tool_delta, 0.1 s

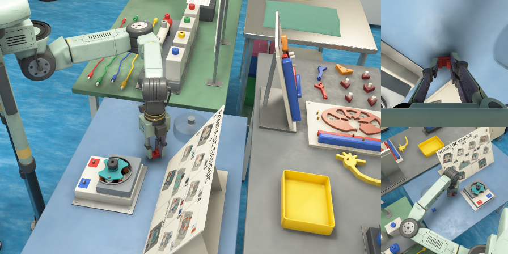R -63 950 963, 0 100 0, 84 0 54, 25. Base. Camera 975, 4 66 75, 100 -6 0

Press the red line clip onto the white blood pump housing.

R501498479500500496475 B500500500
